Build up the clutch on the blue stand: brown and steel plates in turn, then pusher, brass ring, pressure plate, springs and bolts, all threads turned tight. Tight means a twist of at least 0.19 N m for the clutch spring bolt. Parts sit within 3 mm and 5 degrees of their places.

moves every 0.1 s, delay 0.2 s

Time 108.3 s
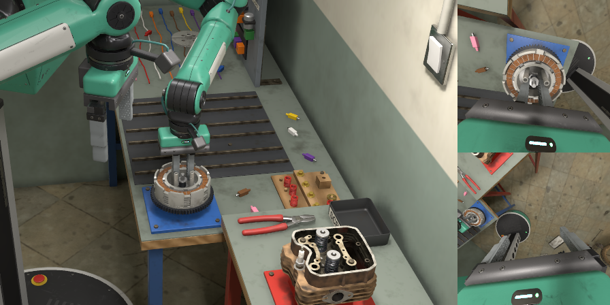C534 R466663493500600500480500402110e385634454 L488766608500600500402500478018e507693697

L506468502500500500518
L521476503
L537489504
L549499506e504484509
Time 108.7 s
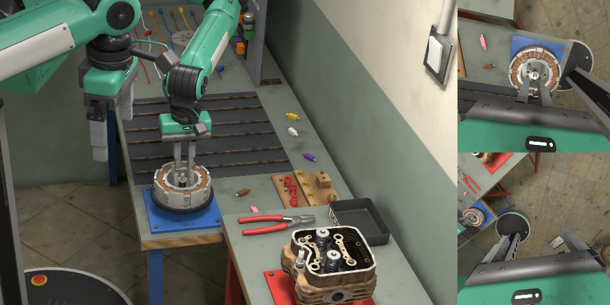C534 R466663493500600500480500402110e385634454 L489755609500600500402500478024e509688698

L553504507e503488508
L555508507e501494505
L554511507e500499501
L554512507e501498497
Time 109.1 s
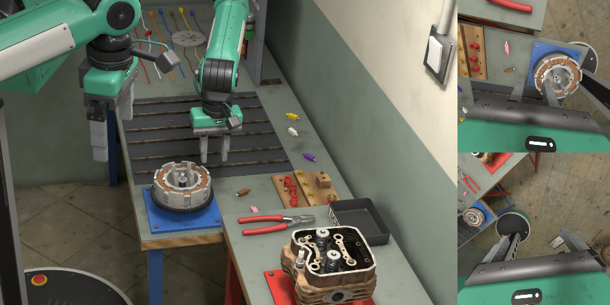C534 R466663493500600500480500402110e385634454 L508754611500600500402500478036e510682702

L554513507
L554512506
L554512506
L553512506
